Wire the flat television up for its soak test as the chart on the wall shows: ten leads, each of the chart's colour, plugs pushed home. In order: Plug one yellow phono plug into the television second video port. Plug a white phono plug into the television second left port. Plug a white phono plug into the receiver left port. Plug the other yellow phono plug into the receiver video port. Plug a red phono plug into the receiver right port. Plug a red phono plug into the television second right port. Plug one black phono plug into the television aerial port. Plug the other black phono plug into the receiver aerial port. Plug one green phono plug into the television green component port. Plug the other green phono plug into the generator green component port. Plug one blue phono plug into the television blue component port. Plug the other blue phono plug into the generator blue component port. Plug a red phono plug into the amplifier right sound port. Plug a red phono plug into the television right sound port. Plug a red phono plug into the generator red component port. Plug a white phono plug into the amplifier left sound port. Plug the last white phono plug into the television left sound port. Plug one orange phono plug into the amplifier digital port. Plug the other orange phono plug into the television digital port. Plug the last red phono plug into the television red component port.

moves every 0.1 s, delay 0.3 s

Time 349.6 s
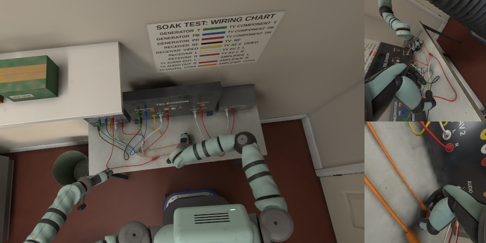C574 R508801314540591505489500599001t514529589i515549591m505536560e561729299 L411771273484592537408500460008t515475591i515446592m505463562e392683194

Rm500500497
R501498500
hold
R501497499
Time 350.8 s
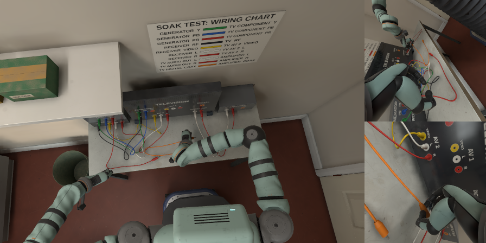C574 R510784315540591509479500598002t514528590i515549591m506537554e568717302 L411771273484592537408500460008t515475591i515446592m505463562e392683194

R530495510500483501500t500506498
R534497511500483500500t500507497i501493496
R537498513500482500500
R539498514500482500500t501508497i502491496
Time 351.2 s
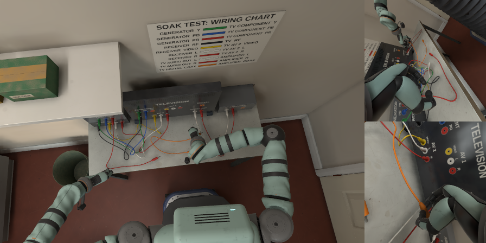C574 R519780319535592518453500588002t515528590i515548591m506537553e586716302 L411771273484592537408500460008t515475591i515446592m505463562e392683194

R539499514500482500500m500500499
R539500514499482500500
R539499514499482500500
R539499513499482500500
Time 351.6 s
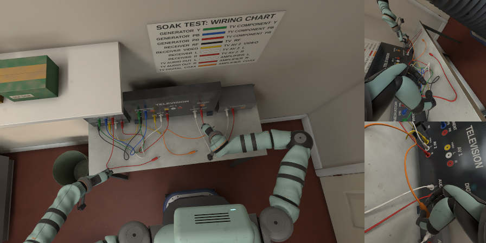C574 R535779325529592527431500572001t515529590i515548591m506537553e609714295 L411771273484592537408500460008t515475591i515446592m505463562e392683194

R538499513499482501500e522479479
R536499513499483501500
R530500510499484500500
R524502508499486500500 L500499499
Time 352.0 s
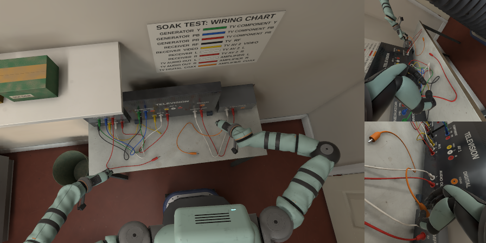C574 R552780332521592533414501550001t515529590i517548592m506537552e626708283 L411771273484592537408500460008t515475591i515446592m505463562e391683194

R522502508500488500500e493477502
R519502507500490500500t501507497i500493495e498492500
R514503506500491500500t501504499i500495497e507514496
R512505504500490500500t501502499i500496497m500500501e513526492
